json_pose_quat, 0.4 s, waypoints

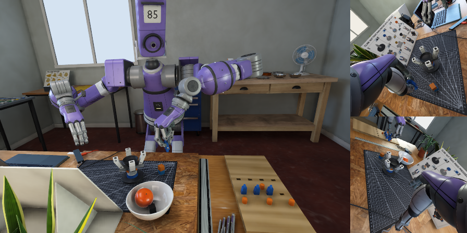R 416 -258 171, 0 -1 -100, 70 71 -1, 96, tips 15 -12 123, 21 106 124, 4 106 125, -13 107 122. L 464 109 172, 0 0 -100, -64 77 0, 8, tips 15 -34 124, 24 -57 126, 6 -57 125, -11 -44 55. Base. Camera 1081 223 479, -94 -11 -32, -11 99 -4
{"right": {"position": [0.416, -0.258, 0.171], "rotation": [0.001, 0.380, 0.925, -0.004], "gripper": 0.096, "thumb": [0.015, -0.012, 0.123], "index": [0.021, 0.106, 0.124], "middle": [0.004, 0.106, 0.125], "ring": [-0.013, 0.107, 0.122]}, "left": {"position": [0.464, 0.109, 0.172], "rotation": [0.001, -0.338, 0.941, 0.001], "gripper": 0.008, "thumb": [0.015, -0.034, 0.124], "index": [0.024, -0.057, 0.126], "middle": [0.006, -0.057, 0.125], "ring": [-0.011, -0.044, 0.055]}, "base": [0.000, 0.000, 0.000]}

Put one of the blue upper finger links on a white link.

{"right": {"rotation": [0.001, 0.380, 0.925, -0.003]}, "left": {"position": [0.448, 0.025, 0.170], "rotation": [-0.002, -0.247, 0.969, -0.002], "gripper": 0.000, "thumb": [0.017, -0.042, 0.122], "index": [0.023, -0.050, 0.123], "middle": [0.006, -0.055, 0.124]}}
